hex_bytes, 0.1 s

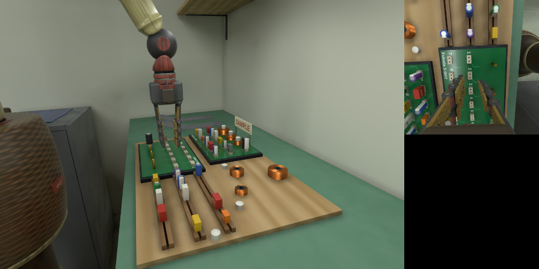R -109 227 647, 0 100 1, -96 0 -29, 30. Camera 325, -1 31 95, 100 4 0

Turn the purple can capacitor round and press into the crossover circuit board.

93580480B800800800C64
